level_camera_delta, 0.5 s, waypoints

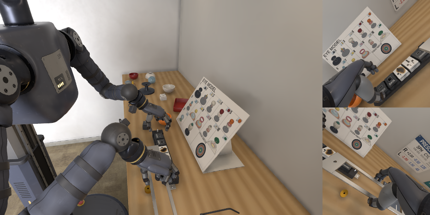R -12 477 390, 0 100 0, 98 0 20, 53, tips 15 13 124, 23 81 125, 6 81 125, -10 43 56, -22 42 51. L -16 503 700, 9 100 3, -100 9 -4, 60, tips 15 -9 124, 24 -84 125, 6 -84 125, -10 -40 66, -21 -39 59. Base. Camera 610, 0 49 87, 100 1 0

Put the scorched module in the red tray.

R500496482500499500485t502524495i499488498m500487497r500500500l501499501 L520526430495482509499t500500500i500500500m500500500r500500499l500500500 B500500500
